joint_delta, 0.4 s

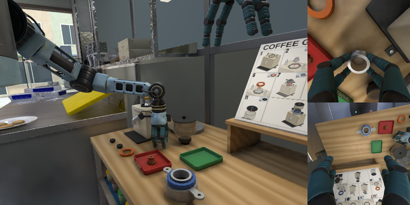R joints 98 12 -74 57 -93 109 136, 565 -78 389, 0 0 -100, 0 100 0, 112, tips 19 -66 131, 19 66 131, -19 66 131, -19 -66 131. L joints 44 37 -58 74 -124 81 83, 519 257 25, 0 0 -100, 59 81 0, 34, tips 19 25 131, 19 -25 131, -19 -25 131, -19 25 131. Torso joints 738. Base. Camera 256 -387 324, 35 92 -18, 93 -36 -6

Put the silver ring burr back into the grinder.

R500501500502500500501500 L542548521597541589483485t499492497i500513496m500512496r500488496 B500500500
